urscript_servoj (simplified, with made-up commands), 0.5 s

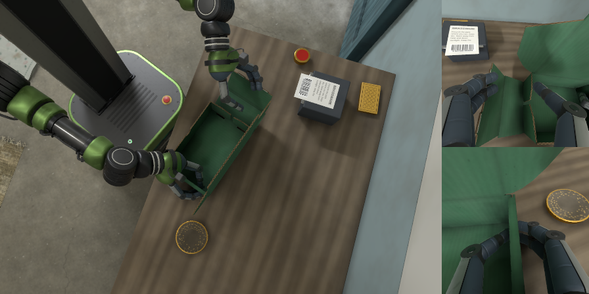R joints -5 -1 89 51 -52 54, 610 -109 28, 75 3 -67, 5 -100 2, 4, tips 0 -12 143, 12 9 145, -12 9 146. L joints 4 -10 113 53 -63 66, 567 162 133, 75 -4 -66, 5 -99 12, 58, tips 0 38 146, 12 -37 146, -12 -36 147. Torso joints 664. Base. Camera 710 -117 929, -14 15 -98, 78 63 -1
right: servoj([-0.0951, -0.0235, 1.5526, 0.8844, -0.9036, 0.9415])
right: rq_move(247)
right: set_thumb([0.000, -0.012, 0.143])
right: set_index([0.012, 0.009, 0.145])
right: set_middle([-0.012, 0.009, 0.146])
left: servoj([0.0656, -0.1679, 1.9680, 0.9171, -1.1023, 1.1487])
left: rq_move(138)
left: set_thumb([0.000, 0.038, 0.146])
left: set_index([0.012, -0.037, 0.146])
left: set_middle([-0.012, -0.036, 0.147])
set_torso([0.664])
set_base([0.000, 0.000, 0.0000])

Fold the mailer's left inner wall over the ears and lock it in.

right: servoj([-0.0907, -0.0231, 1.5273, 0.9165, -0.8875, 0.8924])
right: rq_move(255)
right: set_thumb([0.000, -0.002, 0.139])
right: set_index([0.012, -0.001, 0.141])
right: set_middle([-0.012, -0.002, 0.142])
left: servoj([0.4625, 0.0362, 1.6469, 1.2584, -1.4960, 1.0714])
left: rq_move(134)
left: set_thumb([0.000, 0.039, 0.146])
left: set_index([0.012, -0.038, 0.146])
left: set_middle([-0.012, -0.037, 0.147])
set_base([0.000, 0.000, 0.0002])
